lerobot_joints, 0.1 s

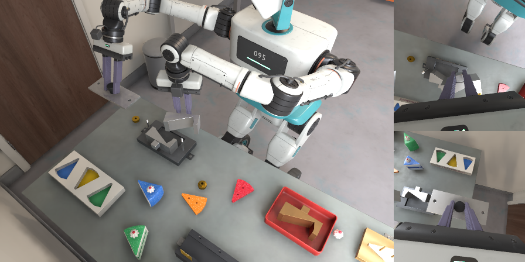R joints 113 58 -88 91 -85 87 19, 562 -315 183, 41 11 -91, 27 -96 0, 31. L joints 108 -3 -83 66 -75 103 -73, 448 -66 146, -1 1 -100, -58 82 1, 22. Torso joints 213. Camera 833 434 832, -41 -47 -78, -72 70 -5
{"right_j1.pos": 112.9, "right_j2.pos": 57.6, "right_j3.pos": -88.4, "right_j4.pos": 90.9, "right_j5.pos": -85.3, "right_j6.pos": 86.9, "right_j7.pos": 18.9, "right_grip.pos": 24, "left_j1.pos": 108.1, "left_j2.pos": -3.3, "left_j3.pos": -83.0, "left_j4.pos": 66.0, "left_j5.pos": -75.0, "left_j6.pos": 103.1, "left_j7.pos": -72.7, "left_grip.pos": 17, "t1.pos": 212.7}

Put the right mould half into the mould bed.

{"right_j1.pos": 113.0, "right_j2.pos": 57.6, "right_j3.pos": -88.4, "right_j4.pos": 91.0, "right_j5.pos": -85.3, "right_j6.pos": 87.0, "right_j7.pos": 18.9, "right_grip.pos": 1, "left_j1.pos": 106.7, "left_j2.pos": -10.3, "left_j3.pos": -83.2, "left_j4.pos": 60.2, "left_j5.pos": -77.4, "left_j6.pos": 101.6, "left_j7.pos": -89.0, "left_grip.pos": 0, "t1.pos": 213.1}
